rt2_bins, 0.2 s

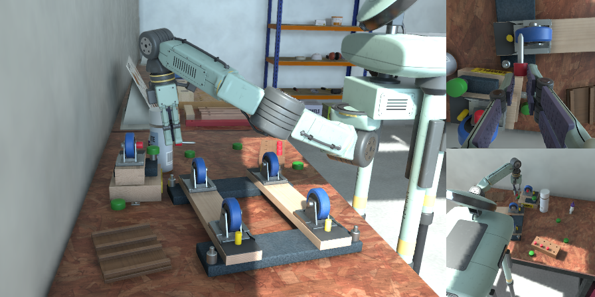R 720 -37 186, -15 -2 -99, -13 99 -1, 17. Base. Camera 746 1062 513, -14 -94 -31, -99 14 3

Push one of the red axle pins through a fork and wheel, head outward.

0 141 147 109 126 144 135 255 128 128 128
